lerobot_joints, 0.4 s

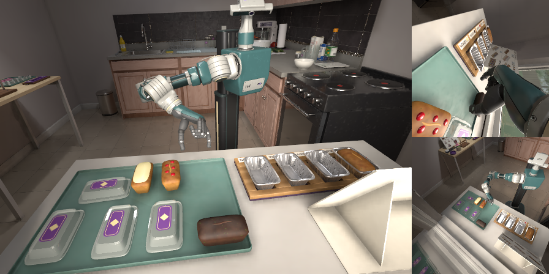R joints 121 117 -105 113 110 -67 -84, 375 -460 149, 50 -20 -84, 40 92 2, 48, tips 15 3 124, 15 90 126, 6 43 74, -10 40 66, -22 39 60. Torso joints 595. Base. Camera 922 -718 516, -77 42 -49, 50 87 -4
{"j1.pos": 120.7, "j2.pos": 117.4, "j3.pos": -105.4, "j4.pos": 112.5, "j5.pos": 110.1, "j6.pos": -66.8, "j7.pos": -83.5, "grip.pos": 50, "thumb_x.pos": 14.8, "thumb_y.pos": 3.4, "thumb_z.pos": 124.4, "index_x.pos": 15.2, "index_y.pos": 90.2, "index_z.pos": 125.6, "middle_x.pos": 6.2, "middle_y.pos": 43.4, "middle_z.pos": 73.9, "ring_x.pos": -9.7, "ring_y.pos": 40.1, "ring_z.pos": 65.9, "little_x.pos": -21.7, "little_y.pos": 39.2, "little_z.pos": 59.6, "t1.pos": 594.7, "forward.pos": 0.0, "left.pos": 0.0, "turn_left.pos": 0.0}

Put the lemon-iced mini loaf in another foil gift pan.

{"j1.pos": 119.9, "j2.pos": 119.9, "j3.pos": -100.0, "j4.pos": 95.1, "j5.pos": 115.7, "j6.pos": -79.2, "j7.pos": -100.5, "grip.pos": 50, "thumb_x.pos": 15.1, "thumb_y.pos": 2.8, "thumb_z.pos": 124.4, "index_x.pos": 15.2, "index_y.pos": 89.8, "index_z.pos": 125.6, "middle_x.pos": 6.3, "middle_y.pos": 43.6, "middle_z.pos": 73.7, "ring_x.pos": -9.8, "ring_y.pos": 40.1, "ring_z.pos": 65.3, "little_x.pos": -21.5, "little_y.pos": 39.2, "little_z.pos": 59.7, "t1.pos": 594.6, "forward.pos": -0.1, "left.pos": -0.1, "turn_left.pos": 0.0}
